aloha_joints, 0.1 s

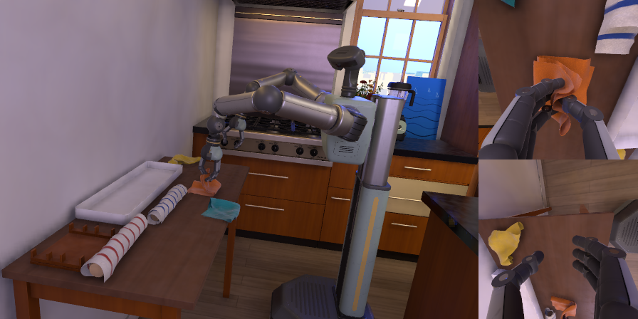R joints 125 41 -127 106 -61 10 -26, 588 -234 131, 25 5 -97, -97 2 -25, 46, tips 0 -33 145, 23 31 147, 0 31 147, -23 31 147. L joints 107 29 -115 86 -72 12 -34, 615 188 67, 8 -1 -100, 100 -1 8, 0, tips 0 5 145, 23 1 144, 0 -11 149, -23 1 144. Torso joints 685. Base. Camera 324 1575 545, 11 -96 -27, -99 -14 8
[1.862, 0.505, -1.999, 1.502, -1.248, 0.202, -0.585, 0.00, 0.000, 0.005, 0.145, 0.023, 0.001, 0.144, 0.000, -0.011, 0.149, -0.023, 0.001, 0.144, 2.178, 0.711, -2.210, 1.855, -1.071, 0.166, -0.456, 0.37, 0.000, -0.033, 0.145, 0.023, 0.031, 0.147, 0.000, 0.031, 0.147, -0.023, 0.031, 0.147, 0.685, 0.000, 0.000, 0.000]

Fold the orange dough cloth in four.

[1.837, 0.448, -2.017, 1.389, -1.263, 0.261, -0.642, 0.00, 0.000, -0.006, 0.140, 0.023, 0.001, 0.144, 0.000, 0.002, 0.144, -0.023, 0.002, 0.144, 2.178, 0.711, -2.210, 1.855, -1.071, 0.167, -0.456, 0.37, 0.000, -0.033, 0.145, 0.023, 0.031, 0.147, 0.000, 0.031, 0.147, -0.023, 0.030, 0.147, 0.686, 0.000, 0.000, 0.000]
